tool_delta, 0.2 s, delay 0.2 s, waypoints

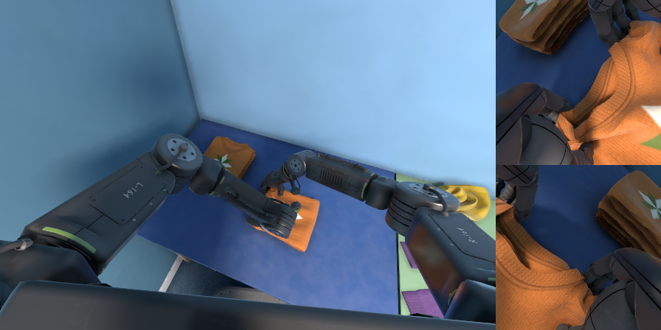R 97 687 359, 15 98 -13, -94 18 30, 33, tips 13 18 104, 18 61 105, 4 66 105, -11 63 103, -23 65 92. L 52 688 248, 18 98 -7, 72 -17 -68, 15, tips 14 -33 100, 18 -58 104, 4 -63 104, -10 -66 102, -23 -67 92. Base. Head 5 54. Camera 1485, 0 81 58, 100 0 0

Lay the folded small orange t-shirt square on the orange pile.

R499496501503500500467t504532488i499482495m500489498r500495500l500495500 L500504501496500500485t501487495i500512497m500510499r500509500l500509500 B500500500
